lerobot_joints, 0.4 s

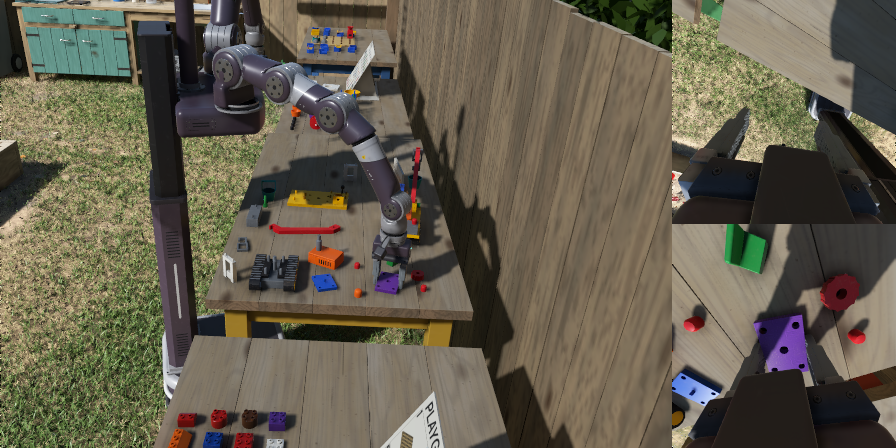R joints 46 97 -2 51 0 35 -106, 403 -544 813, 0 1 -100, 86 -51 -1, 57. L joints 66 22 31 101 0 26 -66, 209 514 1071, 0 0 -100, 0 -100 0, 94. Torso joints 884. Base. Camera -118 -1798 1677, 25 85 -46, 96 -26 4
{"right_j1.pos": 46.1, "right_j2.pos": 96.9, "right_j3.pos": -2.1, "right_j4.pos": 50.7, "right_j5.pos": 0.2, "right_j6.pos": 34.8, "right_j7.pos": -105.8, "right_grip.pos": 61, "left_j1.pos": 65.6, "left_j2.pos": 22.0, "left_j3.pos": 31.3, "left_j4.pos": 100.6, "left_j5.pos": -0.1, "left_j6.pos": 26.2, "left_j7.pos": -65.5, "left_grip.pos": 100, "t1.pos": 884.4, "forward.pos": 0.0, "left.pos": 0.0, "turn_left.pos": 0.0}

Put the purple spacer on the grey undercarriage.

{"right_j1.pos": 46.3, "right_j2.pos": 90.9, "right_j3.pos": -0.3, "right_j4.pos": 56.8, "right_j5.pos": 0.2, "right_j6.pos": 33.0, "right_j7.pos": -106.0, "right_grip.pos": 50, "left_j1.pos": 65.6, "left_j2.pos": 22.0, "left_j3.pos": 31.3, "left_j4.pos": 100.6, "left_j5.pos": 0.0, "left_j6.pos": 26.2, "left_j7.pos": -65.6, "left_grip.pos": 100, "t1.pos": 884.5, "forward.pos": 0.1, "left.pos": 0.0, "turn_left.pos": 0.0}
